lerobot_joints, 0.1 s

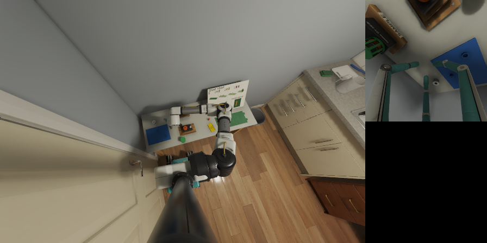R joints 65 29 -93 106 -135 69 146, 471 34 97, 34 18 -92, -48 88 -1, 44, tips 0 -29 199, 25 14 200, -24 14 199. Torso joints 493. Camera 31 -18 1212, 35 -6 -93, -19 -98 0
{"j1.pos": 65.0, "j2.pos": 29.1, "j3.pos": -93.0, "j4.pos": 106.1, "j5.pos": -134.7, "j6.pos": 68.8, "j7.pos": 145.8, "grip.pos": 25, "thumb_x.pos": 0.0, "thumb_y.pos": -28.8, "thumb_z.pos": 199.1, "index_x.pos": 24.5, "index_y.pos": 13.7, "index_z.pos": 199.7, "middle_x.pos": -24.2, "middle_y.pos": 14.0, "middle_z.pos": 199.4, "t1.pos": 492.6}

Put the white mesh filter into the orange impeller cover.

{"j1.pos": 66.9, "j2.pos": 19.9, "j3.pos": -95.8, "j4.pos": 96.1, "j5.pos": -133.8, "j6.pos": 63.1, "j7.pos": 132.2, "grip.pos": 25, "thumb_x.pos": 0.0, "thumb_y.pos": -29.0, "thumb_z.pos": 199.0, "index_x.pos": 24.5, "index_y.pos": 13.6, "index_z.pos": 199.7, "middle_x.pos": -24.4, "middle_y.pos": 14.7, "middle_z.pos": 199.5, "t1.pos": 491.9}
